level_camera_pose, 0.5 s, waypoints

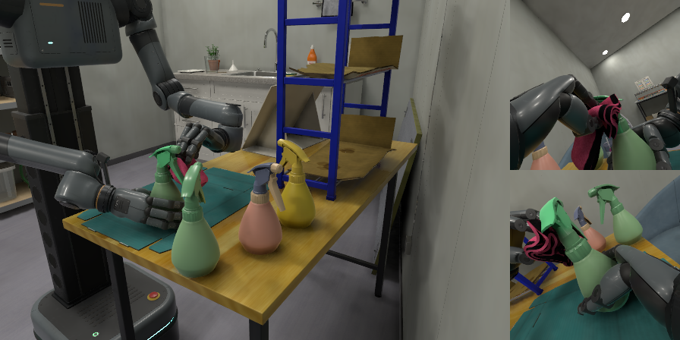R -203 367 790, 74 35 58, 62 -1 -78, 75, tips 18 -2 125, 27 86 125, 6 94 125, -17 91 121. L -180 249 792, -45 45 -77, 3 87 49, 6, tips 13 -27 123, 24 -48 124, 6 -51 126, -13 -49 121. Base. Camera 413, 0 34 94, 100 1 0
R449592448574535558562499422075t500500500i500500500m500500500r500500500 L455562448455545423503587549006t500500500i500500500m500500500r500500500 B500500500

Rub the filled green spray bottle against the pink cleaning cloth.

R449593448573535558562499422060t498534501i499484499m500482498r501493500 L455562447455545422503587549000t508464485i498521489m500514492r500501500
